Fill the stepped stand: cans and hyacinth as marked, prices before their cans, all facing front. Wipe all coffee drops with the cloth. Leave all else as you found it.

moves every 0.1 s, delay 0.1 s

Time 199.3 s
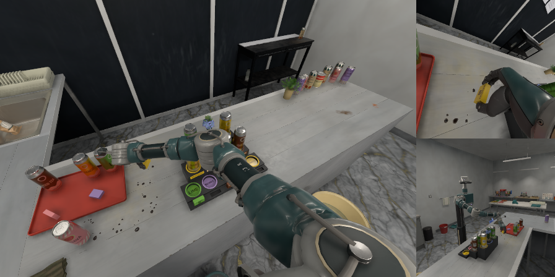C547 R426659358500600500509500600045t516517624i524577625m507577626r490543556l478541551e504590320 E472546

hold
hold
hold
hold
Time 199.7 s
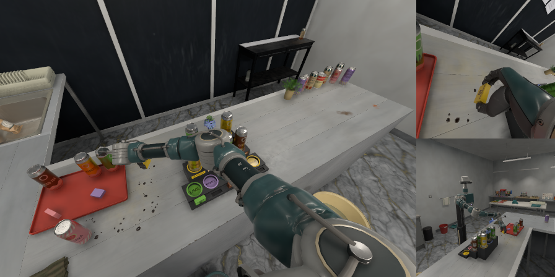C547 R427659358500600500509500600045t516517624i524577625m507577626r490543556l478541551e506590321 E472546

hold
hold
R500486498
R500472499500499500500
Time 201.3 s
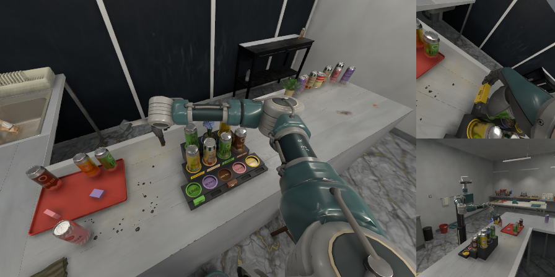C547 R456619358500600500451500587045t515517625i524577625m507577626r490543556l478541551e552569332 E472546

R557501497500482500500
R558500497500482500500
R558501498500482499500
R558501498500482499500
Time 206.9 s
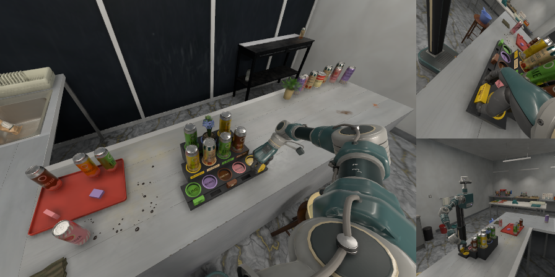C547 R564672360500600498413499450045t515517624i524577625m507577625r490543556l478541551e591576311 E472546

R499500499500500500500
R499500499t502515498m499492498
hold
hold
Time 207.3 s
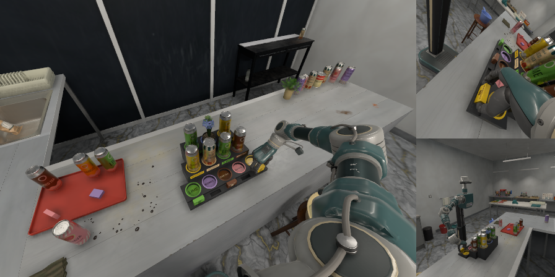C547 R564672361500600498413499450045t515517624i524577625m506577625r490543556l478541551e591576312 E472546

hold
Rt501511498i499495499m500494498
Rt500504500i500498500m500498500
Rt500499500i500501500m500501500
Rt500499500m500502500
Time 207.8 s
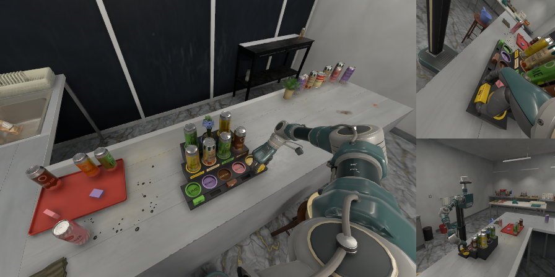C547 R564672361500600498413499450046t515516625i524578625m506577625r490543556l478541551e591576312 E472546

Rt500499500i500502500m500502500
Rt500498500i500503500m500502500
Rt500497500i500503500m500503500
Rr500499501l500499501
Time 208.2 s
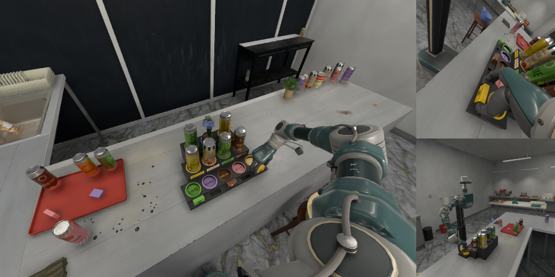C547 R564672361500600498413499450052t515513625i524581625m506580625r490543556l478541551e591576312 E472546

R499497498t500498500i500502500m500502500r500498504
R499486498500500499500t500497500i500502500m500503500r500499503l500499504
R499473498501501499500r500499507l501499504
R499460498501504499500t500497500i500503500m500504500r500499505l501499506
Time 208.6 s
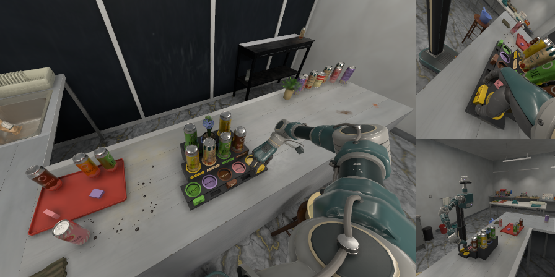C547 R564667361500600499413500451058t515510625i524583625m506583625r490541561l478540554e593573310 E472546

R500451498500508500500r500499505
R500445499500512500500t500498500r500500502l501500503
R500443499500513500500r500500502
R499442498500513500500r500500501l500500501
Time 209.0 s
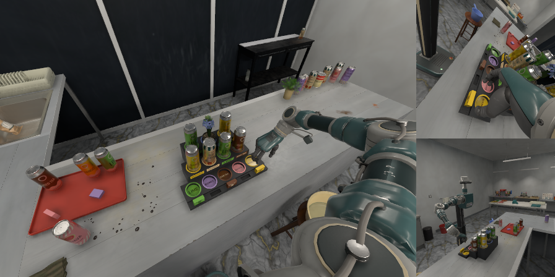C547 R564646361501600499407501464063t515508625i524585625m506586625r490540566l479539559e603564302 E472546

R498443498500513501500l500500501
R496443499500514501500
R491445500500514500500
R478451501500513500500
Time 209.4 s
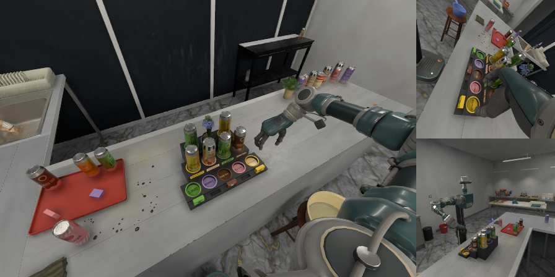C547 R563626361500600499402500480063t515508625i524585625m506586625r490540566l479539560e608559295 E472546

R464461503500513500500
R452475506500513501500
R446488507500514501500
R443496507500514500500
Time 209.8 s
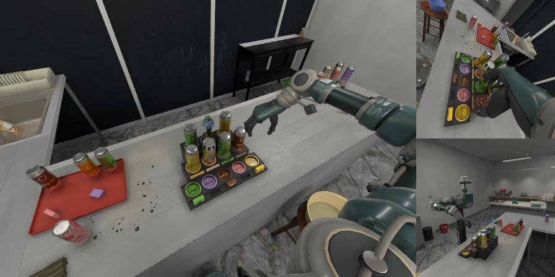C547 R545612364500600499400500501063t515508625i524585625m506586625r490540566l479539560e608558296 E472546

R443498506500513500500
R443499506500513501500
R443499506501514501500e483502524
R443499506501514500500
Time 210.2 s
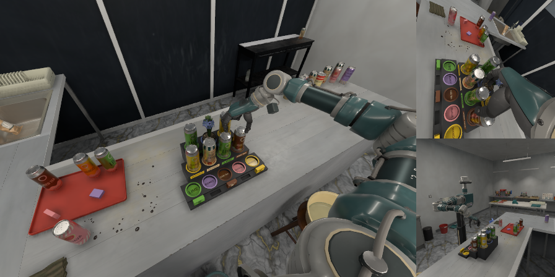C547 R522612366500600499402500520063t515508625i524585625m506586625r490540566l479539560e601560304 E472546

R443498506501513500500
R443499506500513501500
R443499506500514501500
R443499506500514500500
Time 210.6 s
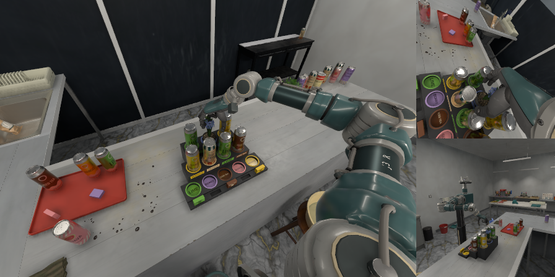C547 R499611369500600499407500538063t515508625i524585625m506586625r490540566l479539560e590561316 E472546

R443499506501513500500
R443499506501513500500e458500526
R444500506501514500500e456497524
R444505506500514500500
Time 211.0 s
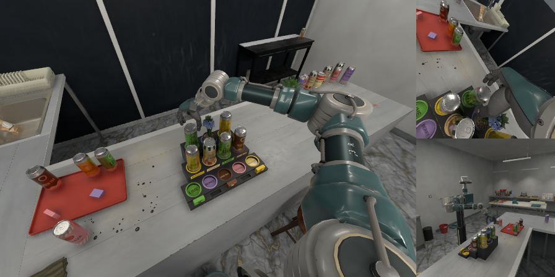C547 R476611372500600500416501554063t515508625i524585625m506586625r490540566l479539560e572561326 E472546

R447512505500514501500
R456526504501514501500
R468540503501513500500
R483546501501512500500
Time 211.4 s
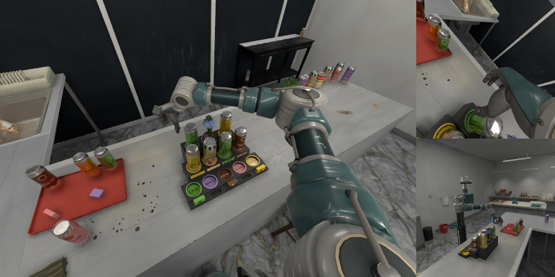C547 R458621374500600500428500569063t515508625i524585625m506586625r490540566l479539560e555565332 E472546

R493544499500510500500
R499536498500506500500e492515499
R500526498
R500514498
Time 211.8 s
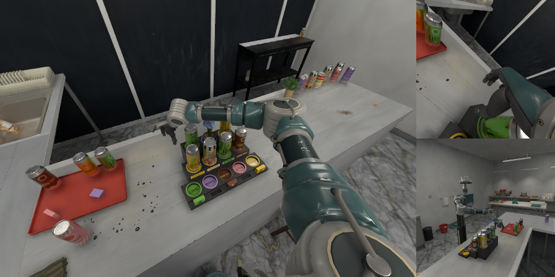C547 R456635374500600499435501576063t515508625i524585625m506586625r490540566l479539560e551571332 E472546

hold
hold
hold
B500501501
B501505508
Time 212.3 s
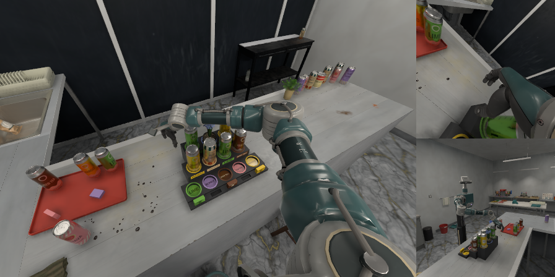C547 R456638374500600499435500576063t515508625i524585625m506586625r490540566l479539560e551573331 E472546

B503513520
B506523536
B508533551
B509540563
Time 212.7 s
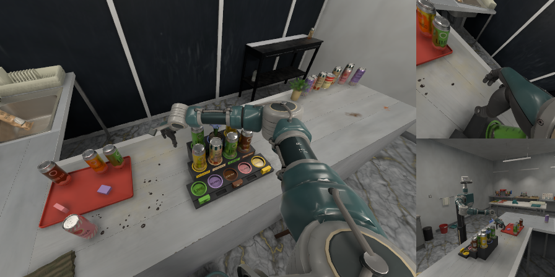C547 R455638374500600499435500576063t515508625i524585625m506586625r490540566l479539560e548573331 E472546

B510546571
B510549575
B510550577
B510548575
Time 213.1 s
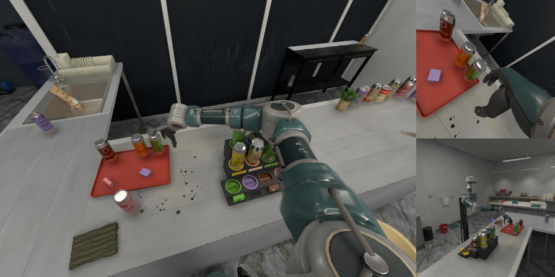C547 R456638374500600499435501576063t515508625i524585625m506586625r490540566l479539560e545573331 E472546

B509545571
B508540563
B507533553
B506525539
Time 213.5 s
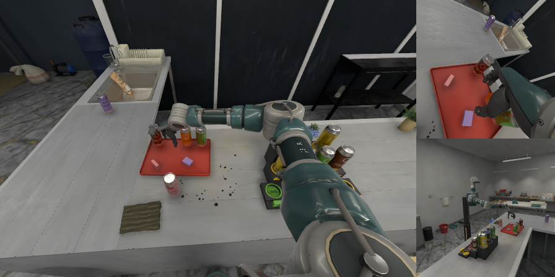C547 R457638374500600499435501576063t515508625i524585625m506586625r490540566l479539560e549573332 E472546

B504515524
B502506510
hold
hold
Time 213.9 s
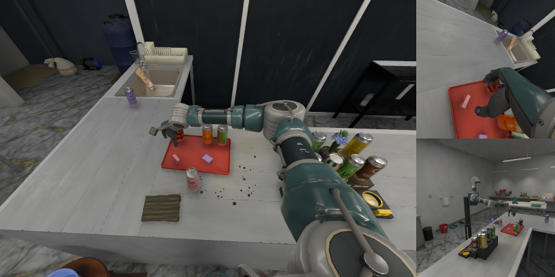C547 R457638374501600500435501576063t515508625i524585625m506586625r490540566l479539560e553573332 E472546

hold
hold
hold
hold
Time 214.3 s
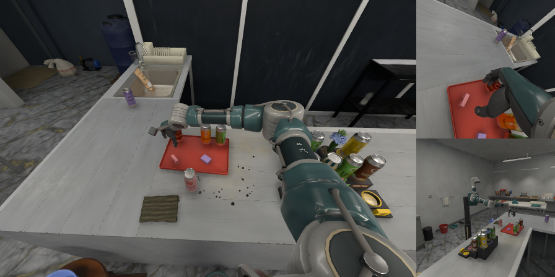C547 R456638374500600499435501576063t515508625i524585625m506586625r490540566l479539560e550573331 E472546

hold
hold
R500509498
R499519498
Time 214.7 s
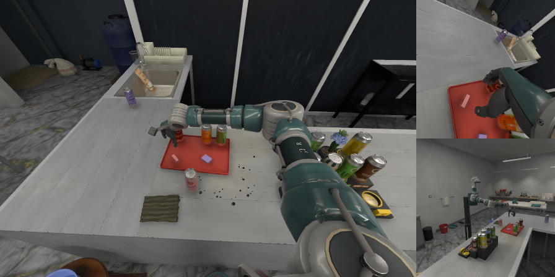C547 R456638374500600500435500576063t515508625i524585625m506586625r490540566l479539560e551573331 E472546

R499530499
R499534500501501500500
R500535499
R500531499
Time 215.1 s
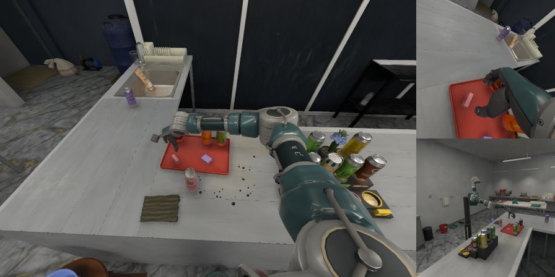C547 R456651374500600500435500576063t515508625i524585625m506586625r490540566l479539560e548580330 E472546

R500524499e493510498
R500518499
R499509499
R500503498
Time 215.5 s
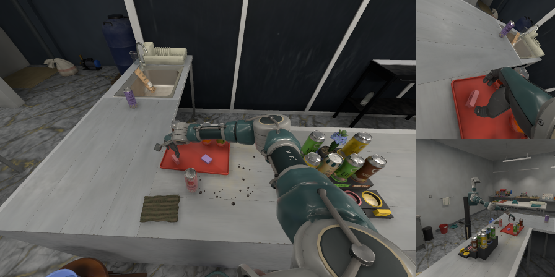C547 R456660375500600500435500576063t515508625i524585625m506586625r490540566l479539560e546583330 E472546

hold
hold
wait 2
R501505497500499500500
R501512495
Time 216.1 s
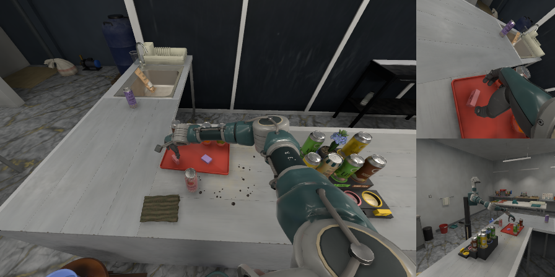C547 R456661375500600500435500576063t515508625i524585625m506586625r490540566l479539560e546584329 E472546

R501516495500499500500
R500516497
R500517499
R499518498
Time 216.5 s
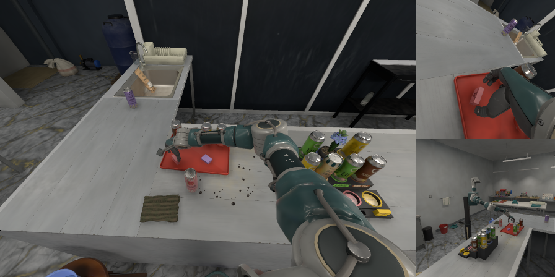C547 R456667374500600500434500576063t515508625i524585625m506586625r490540566l479539560e545588328 E472546

R500516498
R500512498
R500507498
hold
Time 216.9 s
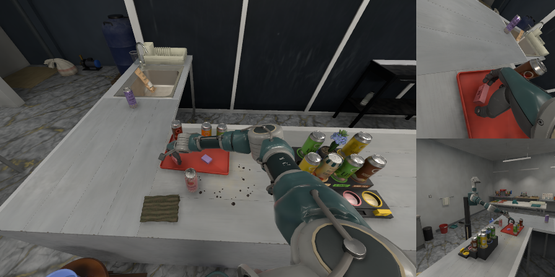C547 R457673374500600500434500576063t515508625i524585625m506586625r490540566l479539560e544591327 E472546

hold
Rt500502500i499497500m500497500
Rt500507500i499492500m500492500
Rt500511500i500488500m500488500
Rt500511500i500494500m500490500
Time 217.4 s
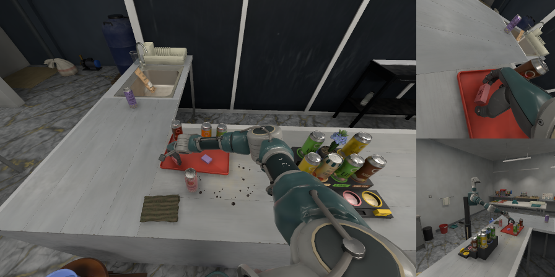C547 R456674374500600500435500576053t515512625i523580626m506581625r490540566l479539560e544591327 E472546

Rt500499500i500495500
Rt500502499i500498499m500499499
Rt501509498i500496499m500497498r500500498l500500498
Rt501517497i499495499m500496498r500500497l501500497
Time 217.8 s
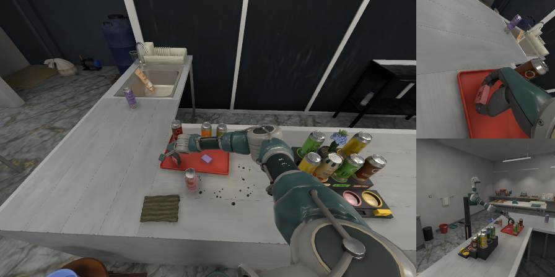C547 R456674374500600500435500576047t515513625i524575625m506575626r490540566l479539560e544591327 E472546

Rt501515498i499494499m500495499r500500497
Rt501514498i499492499m500492499r500500497l501501497
Ri499491499r500500497
Rr500500497l500500498
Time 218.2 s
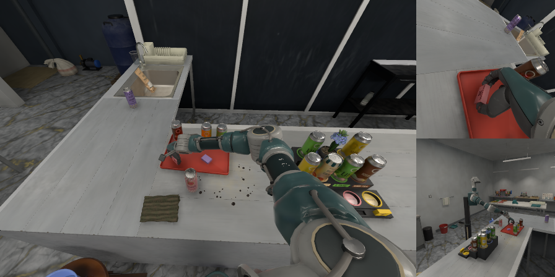C547 R456674374500600500435500576045t515516624i524576625m506576625r490540562l479540556e544591327 E472546

Rr500500497l500500498
hold
Rt501515498r500501497l500501498
R500500499
hold
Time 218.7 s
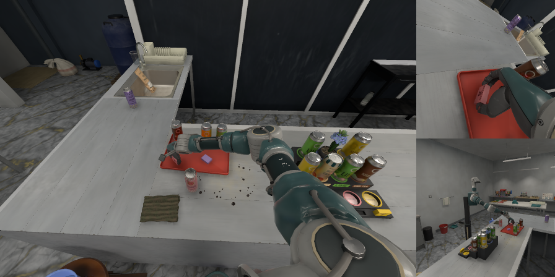C547 R457674374500600500435500576045t515515624i524575625m506576625r490541558l479541552e544591327 E472546

Ri499492499r500501499l500501499
hold
hold
R500487498r499501499l500500499
R500472498e507484506
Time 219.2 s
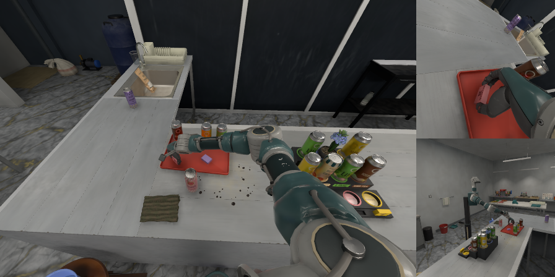C547 R457673374500600500434500576045t515515624i524575625m506576625r490542557l478542551e544590327 E472546

R500456499e510476508
R500449498e512474507
R499444498e511473506
R499442498e511473505
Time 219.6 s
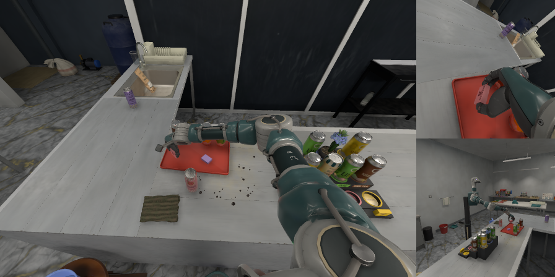C547 R457653374500600500435500576045t515515624i524575625m506576625r490542556l478542551e549580330 E472546

R499441499e508472505
R499441499
R499441499
R499442498
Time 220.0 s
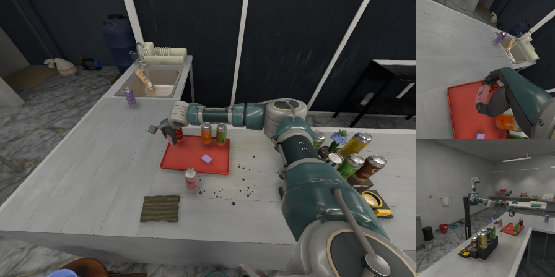C547 R457629374500600500434500576045t515515624i524575625m506576625r490542556l478542551e552569332 E472546

R500446498
R500452498e502479501
R499463498e500481501
R499473498
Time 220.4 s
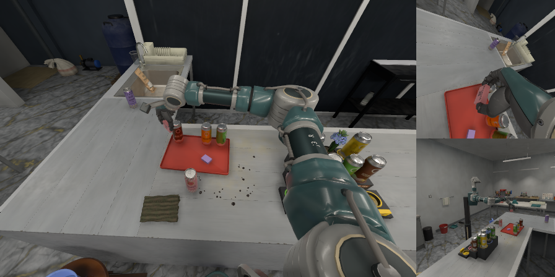C547 R457610374500600500434500575045t515515624i524575625m506576625r490542556l478542551e553561332 E472546

R500486498
hold
hold
hold
B499497497
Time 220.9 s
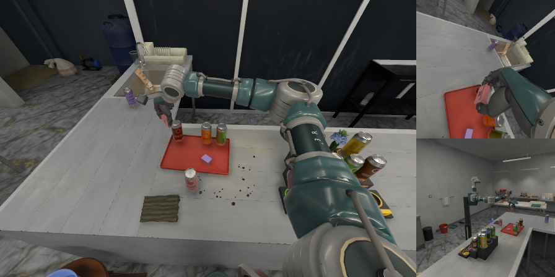C547 R457606374500600500434500575045t515515624i524575625m506576625r490542556l478542551e554559332 E472546

B495489487
B490478472
B485468457
B481461448
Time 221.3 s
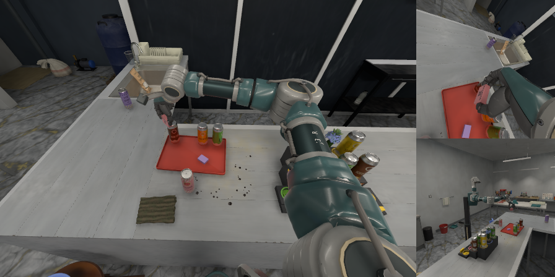C547 R458606374501600500434500575045t515515624i524575625m506576625r490542556l478542551e557559332 E472546

B479458444
B480459446
B483464452
R493500497500500500500 B487472463
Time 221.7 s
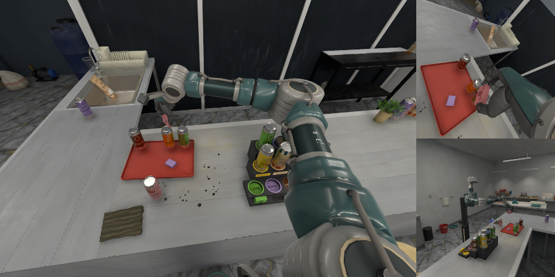C547 R457606374500600500434500576045t515515624i524575625m506575625r490542556l478542551e556559331 E472546

R494500498 B492483477
B497493490
B499493491
B498485480
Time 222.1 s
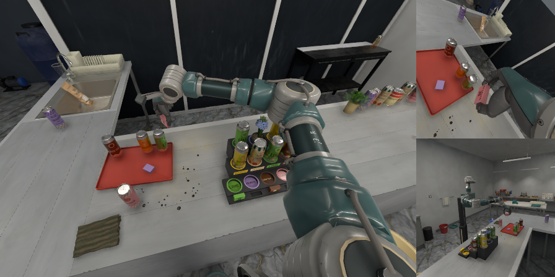C547 R455606374500600500434500576045t515515624i524575625m506575625r490542556l478542551e552559333 E472546

B496472464
B493462452
B492456446
B491455445
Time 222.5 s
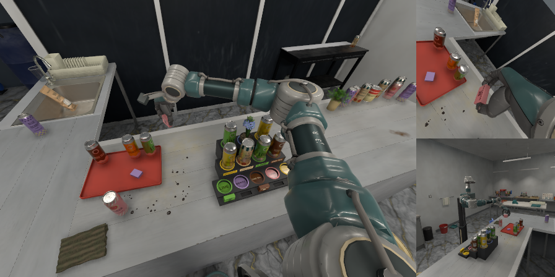C547 R458606374500600500435500576045t515515624i524575625m506576625r490542556l478542551e556559333 E472546

B493459449
B494465457
B496475468
B497486481
